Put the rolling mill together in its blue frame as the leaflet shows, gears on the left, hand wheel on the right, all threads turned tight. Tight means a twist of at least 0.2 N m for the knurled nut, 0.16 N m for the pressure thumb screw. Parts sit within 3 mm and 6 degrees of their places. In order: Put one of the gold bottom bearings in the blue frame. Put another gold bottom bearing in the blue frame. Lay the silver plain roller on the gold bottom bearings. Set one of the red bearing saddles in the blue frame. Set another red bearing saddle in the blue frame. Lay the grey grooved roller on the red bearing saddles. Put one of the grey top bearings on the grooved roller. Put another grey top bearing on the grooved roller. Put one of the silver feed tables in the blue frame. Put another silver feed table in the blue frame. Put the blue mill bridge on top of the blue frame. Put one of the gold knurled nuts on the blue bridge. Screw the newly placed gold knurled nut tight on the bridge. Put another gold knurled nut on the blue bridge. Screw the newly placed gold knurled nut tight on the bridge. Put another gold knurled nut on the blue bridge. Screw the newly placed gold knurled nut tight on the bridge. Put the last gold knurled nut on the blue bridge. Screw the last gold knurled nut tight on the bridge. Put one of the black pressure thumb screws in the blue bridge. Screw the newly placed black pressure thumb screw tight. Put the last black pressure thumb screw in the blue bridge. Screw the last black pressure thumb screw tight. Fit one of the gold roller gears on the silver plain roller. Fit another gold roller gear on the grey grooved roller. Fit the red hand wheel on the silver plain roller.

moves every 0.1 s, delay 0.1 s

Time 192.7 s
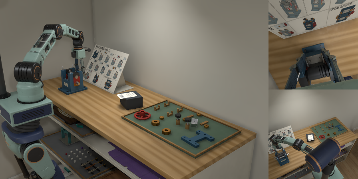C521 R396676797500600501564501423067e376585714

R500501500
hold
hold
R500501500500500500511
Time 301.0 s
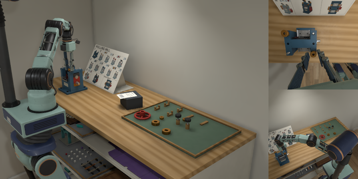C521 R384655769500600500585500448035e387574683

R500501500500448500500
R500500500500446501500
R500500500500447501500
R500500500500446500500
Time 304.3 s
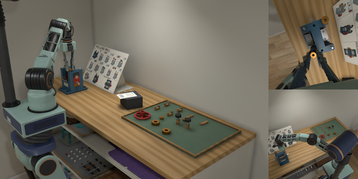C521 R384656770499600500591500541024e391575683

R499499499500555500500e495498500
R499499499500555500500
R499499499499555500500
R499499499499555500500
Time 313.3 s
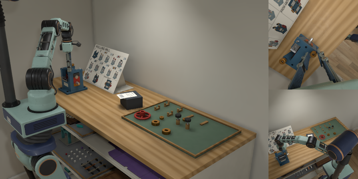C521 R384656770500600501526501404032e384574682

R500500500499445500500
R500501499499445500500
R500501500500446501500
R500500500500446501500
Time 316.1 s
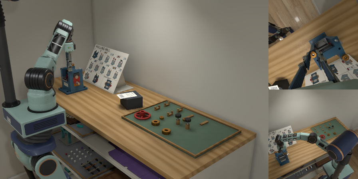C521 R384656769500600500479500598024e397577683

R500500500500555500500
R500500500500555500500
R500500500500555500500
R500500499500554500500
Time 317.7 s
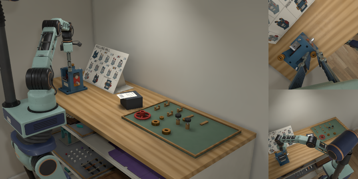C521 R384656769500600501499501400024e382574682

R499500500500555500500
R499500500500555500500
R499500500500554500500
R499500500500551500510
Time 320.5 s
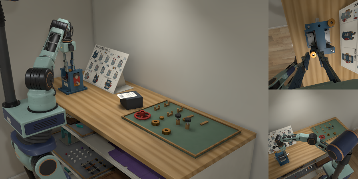C521 R384656770500600500553500585033e394576683

R500501500500445501500
R500500500500444500500
R499500500500446500500
R499500500500446500500
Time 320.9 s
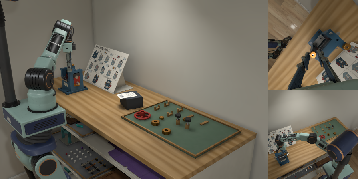C521 R384656770500600500473500596033e397578683

R500501500500445500500
R500500500500448500481
R500500500500468500500
hold
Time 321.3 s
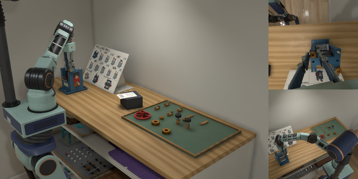C521 R384657769500600500414500550026e400579684

hold
R499500500501500501500
hold
R499500501500500500500
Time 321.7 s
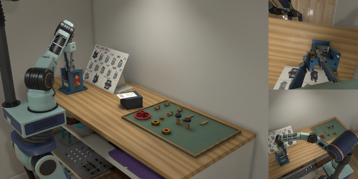C521 R384657769500600500412500547024e400579683

hold
hold
R499500500500524500500
R499500500500547500500e497498499
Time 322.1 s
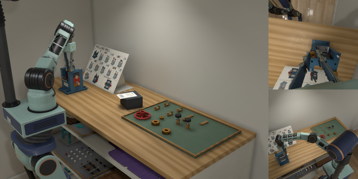C521 R384657769500600500412500547024e400579683

R499500500500555500500
R499500500500555500500
R499500500500556500500
R499500500500555500500
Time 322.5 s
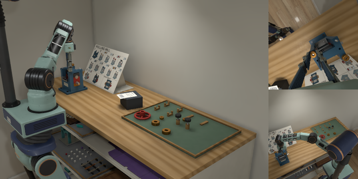C521 R384657769500600500479500598024e397577683

R499500500500555500500
R499500500500555500500
R499500500500555500500
R499500499499555500500
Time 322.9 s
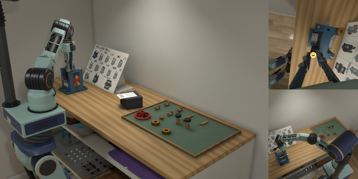C521 R384657770500600501559500581024e393576683

R499500499499555500500
R499500499499556500500
R499500499500555500500
R499500499500554500500
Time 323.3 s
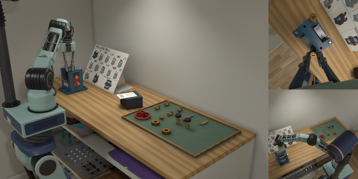C521 R384657770500600500599500510024e389575683

R499500499499555500500
R499500499499555500500
R499500499500555500500
R499500499500555499500
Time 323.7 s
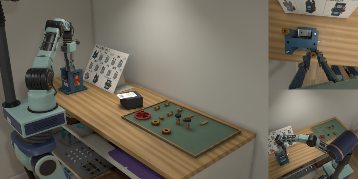C521 R384657770499600500580501441024e386575683

R499500499500555500500
R499500499500554500500
R499500499499555500500
R499500500500556500500
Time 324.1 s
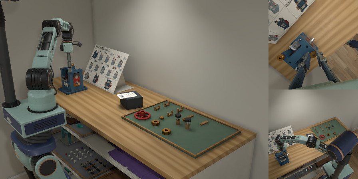C521 R384657770500600501510501401024e382574682

R499500500500556500500
R499500500500555500500
R499500500500555500500
R499500500500551500510
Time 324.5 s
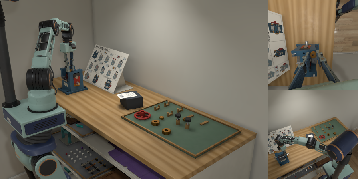C521 R384657769499600500425500434024e377574683

R499500500500531500508
R500500500500511500500
R501500500
R501500500499496500500
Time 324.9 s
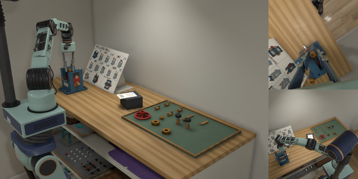C521 R384657769499600501406499467032e376575683

R500500500499477500500
R500500500500456500500
R501500500501446500500
R500500500501445500500
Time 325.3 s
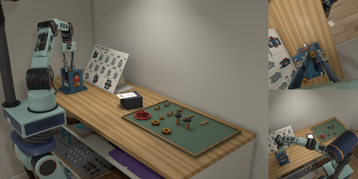C521 R384657769499600500422499437032e378575683

R500500500500445500500
R500500500499445500500
R500500500500445500500
R500500500500445501500
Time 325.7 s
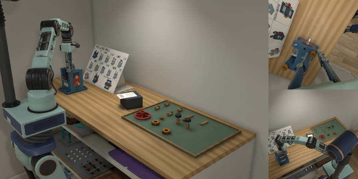C521 R384657769500600500505500400032e382574683

R500500500500445500500
R500501500500445500500
R499500500500445500500
R500500500500446500500
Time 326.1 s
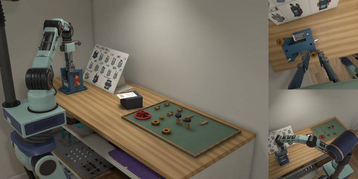C521 R384657769500600500578500438032e386574683

R500500500500446500500
R500500500499445500500
R500500500500445500500
R500500500500445501500
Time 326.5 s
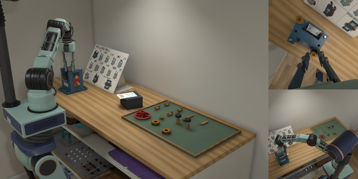C521 R384657769500600500599500516032e390575683

R500499500500444500500
R500500500500445500500
R499501500500445500500
R500500500500445500500
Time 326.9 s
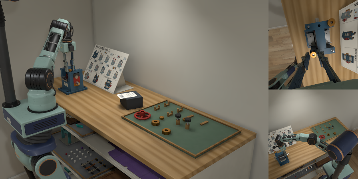C521 R384657769500600500554500584032e394576683

R500500500500446500500
R499500500500445501500
R500500500500444500500
R500500500500445500500
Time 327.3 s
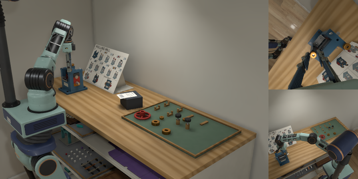C521 R384657769499600500473500596032e397578683

R500500500500445500500e511506501
R500500500500449500481
R500500500500468500500
hold
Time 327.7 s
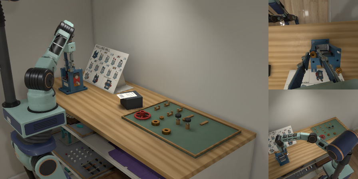C521 R384657769500600500417500555032e400579684

R499500501500499501500
hold
hold
R499500501501523500500
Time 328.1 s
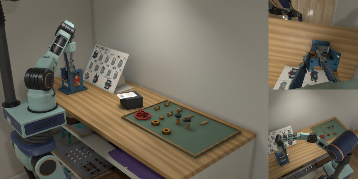C521 R384657769500600500412500547025e401580684

R499500501501547500500
R499501500500554500500
R499501500499555500500
R499501500499555500500
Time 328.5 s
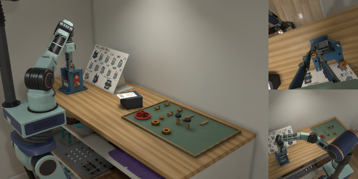C521 R384657769500600500450499586024e399578683

R499501500500555500500
R499501500500555500500
R499501500499555500500
R499501500499556500500
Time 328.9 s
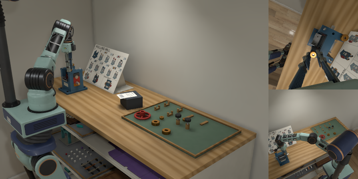C521 R384657770499600501540500591024e394576683

R499501500499554500500
R499501499500554500500
R499501499500555500500
R499501499499555500500
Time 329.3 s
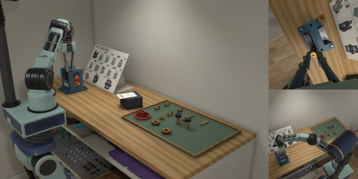C521 R384657770499600501595500531024e390574682

R499501499499555500500
R499501499499555500500
R499501499499555500500
R499501499500555500500
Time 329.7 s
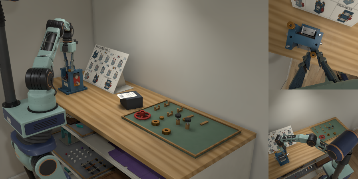C521 R384657770499600500592501460024e387574683

R499501499500555500500
R499500499499555500500
R499500500499555500500
R499500500500554500500
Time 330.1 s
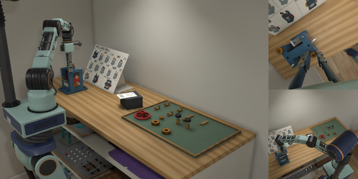C521 R384657770499600500521500402024e383574683

R499500500500554499500
R499500500500555499500
R499500500500552500500
R500500500500485500500
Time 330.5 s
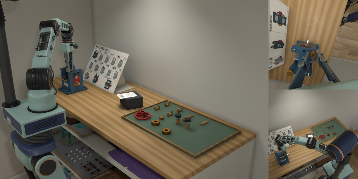C521 R384657770500600500443500418026e378575683

hold
hold
hold
hold
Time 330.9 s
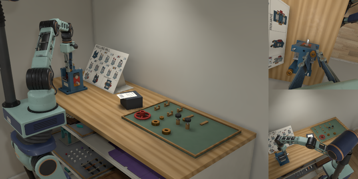C521 R384657770500600500463500407024e380574683

R501499500500518500500
R501499500500536500500
R500499500500543500500
R500499500500544500500
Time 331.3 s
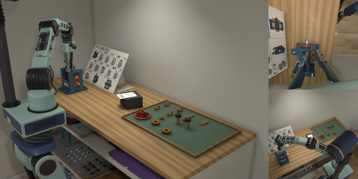C521 R384657770500600500433500425025e378575683

R500499500500543500500
R500499500500540500500
R500499499500525500500
hold
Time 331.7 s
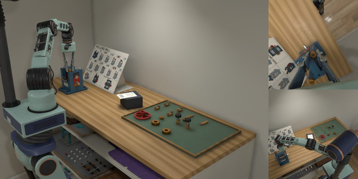C521 R384657770499600500403499476025e376575683

R500499499500501499500
hold
hold
R500499500500500500512
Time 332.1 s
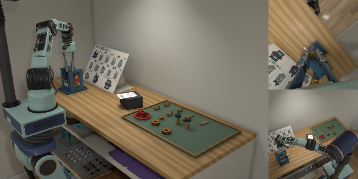C521 R384657770500600500402500479024e375575683

hold
hold
hold
R500499500
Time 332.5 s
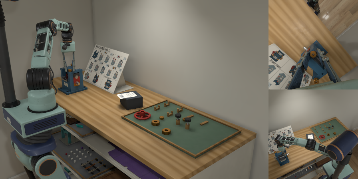C521 R384657770500600500402500479036e376575683

R500492500
R502483499
R508470495500498500500
R516461490500495500500
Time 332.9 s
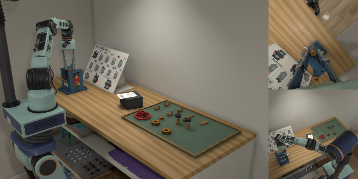C521 R385652769500600500402500479036e376574683

R530469480501490499500
R544485471501486498500
R550499466501484498500
R550507466501484497500
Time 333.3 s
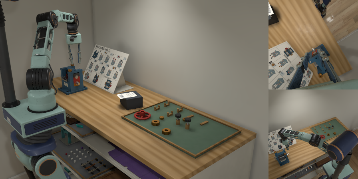C521 R402642758502600503408503460036e382559671

R549510465501483497500
R549510465500483497500
R550510466500484497500
R550511467500484497500
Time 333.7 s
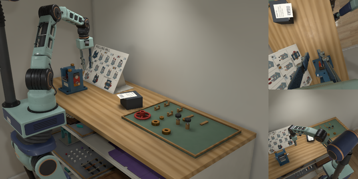C521 R424646742505600505422507438036e390551661

R550511466501484496500
R550510466500484496500
R550510465500483496500
R550511466500483497500
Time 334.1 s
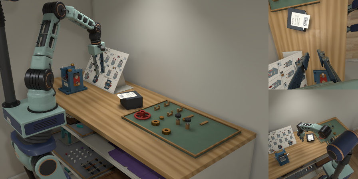C521 R446651727509599508440512421036e398547654

R549511466500484497500
R550510467500484496500
R550510466499484495500
R549511466499484496503
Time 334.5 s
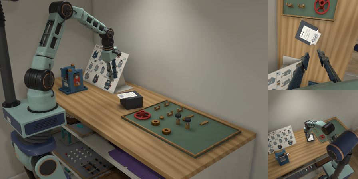C521 R469656713512599510462514409036e408546648

R549511466500484496500
R550511467500484496500
R550510466499484495500
R550511466499484495500
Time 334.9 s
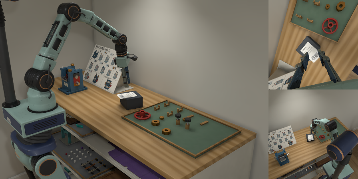C521 R491661698515598513487515402039e420548643

R549511466499484495500
R550511466499484495500
R549511467499484495500
R549511466499484495500
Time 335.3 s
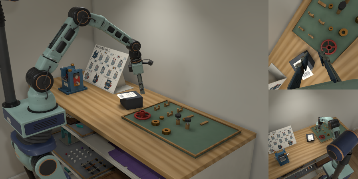C521 R512666683518597516512514402039e433553637

R550511465499484495500
R550511466499484494500
R549511467498484494500
R549510467498484494500
